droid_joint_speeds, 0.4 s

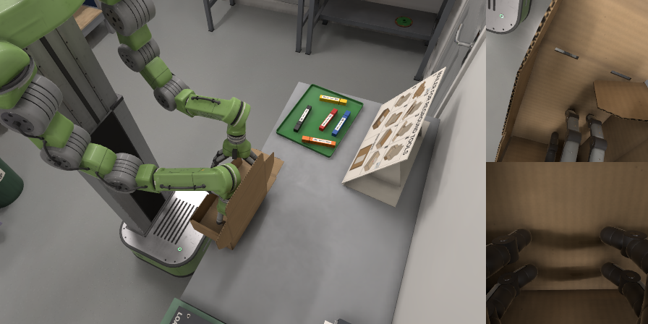R joints -18 0 32 67 138 122 70, 487 -62 818, 1 1 -100, 6 100 1, 58, tips 18 -38 147, 18 36 147, -18 40 147, -18 -37 146. L joints -11 -13 36 88 64 -137 -96, 437 75 877, 2 -22 -98, 96 29 -5, 126, tips 18 88 138, 18 -87 138, -18 -87 138, -18 88 138. Torso joints 763. Base. Camera 816 -459 1900, -31 47 -83, 90 44 -9

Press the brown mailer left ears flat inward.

[0.00, 0.00, 0.00, 0.00, 0.00, 0.00, 0.00, 0.47, 0.000, 0.000, 0.000, 0.000, 0.003, -0.001, 0.000, -0.003, -0.001, 0.000, -0.003, -0.001, 0.25, -0.54, 0.70, -0.02, 0.11, -0.38, 1.48, 0.00, 0.000, -0.032, 0.015, 0.000, 0.035, 0.012, 0.000, 0.036, 0.013, 0.000, -0.037, 0.013, 0.000, 0.000, 0.000, 0.000]
